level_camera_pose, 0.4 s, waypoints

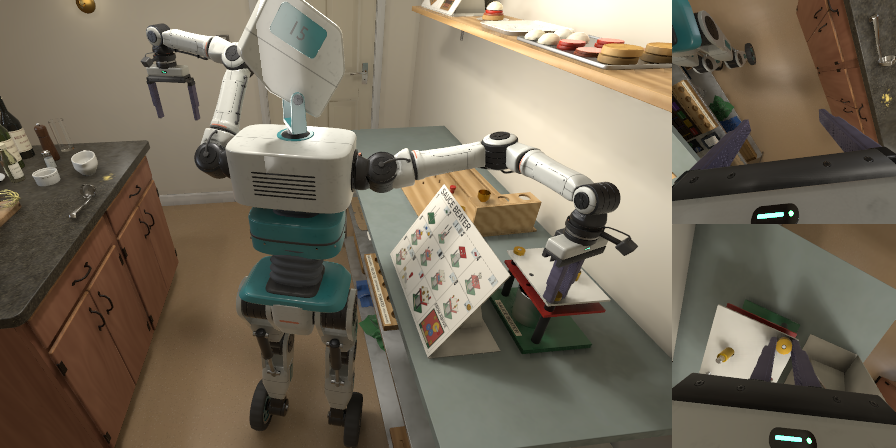R 510 649 659, 0 100 0, -93 0 -38, 27. L -561 452 1354, 0 100 0, -98 0 18, 128. Base. Camera 835, 0 56 83, 100 1 0
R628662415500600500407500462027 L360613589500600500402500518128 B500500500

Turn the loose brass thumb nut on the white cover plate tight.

R628662415500600500412500548000
